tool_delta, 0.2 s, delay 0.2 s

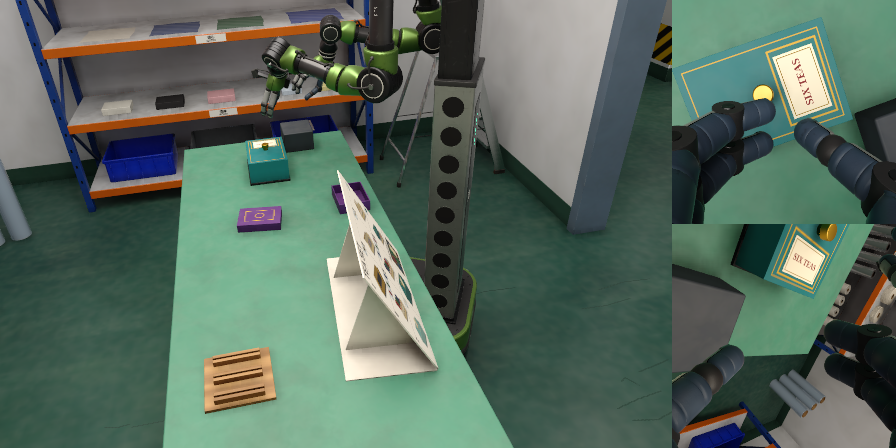R -148 641 1852, -64 72 -26, -48 -65 -59, 50, tips 0 -34 145, 12 33 146, -12 33 146. L -254 655 1717, -33 94 7, 22 1 97, 12, tips 0 15 146, 12 -14 147, -12 -14 146. Base. Camera 867, -2 54 84, 100 5 0

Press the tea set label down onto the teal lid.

R501499499500500500501t500500500i500500500m500500500 L499500499500500500501t500500500i500500500m500500500 B500500500
